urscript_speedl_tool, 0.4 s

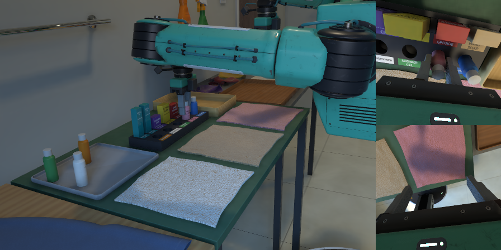R 270 185 1270, 0 100 0, 57 0 82, 110. L -30 361 1187, -1 100 -1, 48 1 88, 28. Base. Camera 1173, -2 33 94, 100 6 0

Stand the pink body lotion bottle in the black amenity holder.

speedl(in_tool([0.000, 0.000, 0.000, 0.00, 0.00, 0.00]), a=5) # right
rq_move(0) # right
speedl(in_tool([0.000, -0.001, 0.000, 0.00, 0.00, 0.00]), a=5) # left
rq_move(156) # left
set_base([0.000, 0.000, 0.000])
